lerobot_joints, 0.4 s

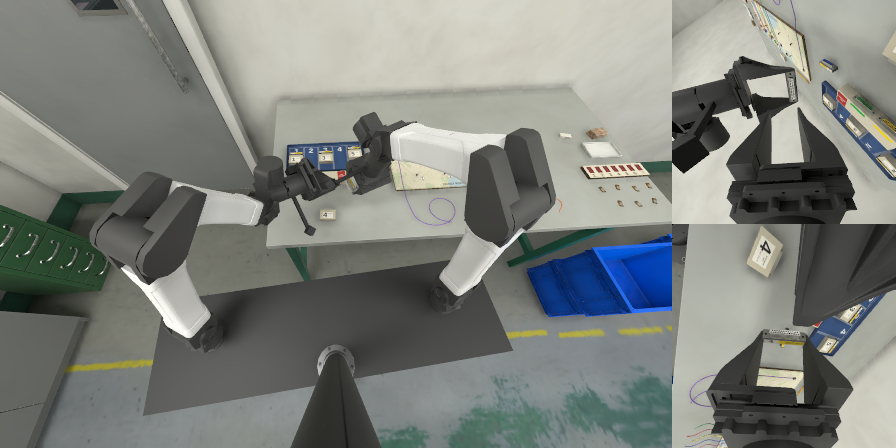R joints 21 14 106 41 93 93, 428 -120 131, 32 7 -95, 90 29 32, 54. L joints 33 23 128 -45 60 58, 407 -60 162, 44 -87 -23, 27 38 -89, 36. Camera 16 -9 706, 44 -6 -89, -14 -99 0
{"right_j1.pos": 21.2, "right_j2.pos": 14.3, "right_j3.pos": 106.0, "right_j4.pos": 40.9, "right_j5.pos": 93.0, "right_j6.pos": 93.0, "right_grip.pos": 72, "left_j1.pos": 32.5, "left_j2.pos": 23.1, "left_j3.pos": 127.5, "left_j4.pos": -45.1, "left_j5.pos": 60.4, "left_j6.pos": 57.9, "left_grip.pos": 48}

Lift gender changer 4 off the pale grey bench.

{"right_j1.pos": 22.2, "right_j2.pos": 10.5, "right_j3.pos": 108.0, "right_j4.pos": 42.9, "right_j5.pos": 93.5, "right_j6.pos": 104.4, "right_grip.pos": 59, "left_j1.pos": 35.9, "left_j2.pos": 26.7, "left_j3.pos": 125.5, "left_j4.pos": -47.5, "left_j5.pos": 64.5, "left_j6.pos": 59.2, "left_grip.pos": 48}
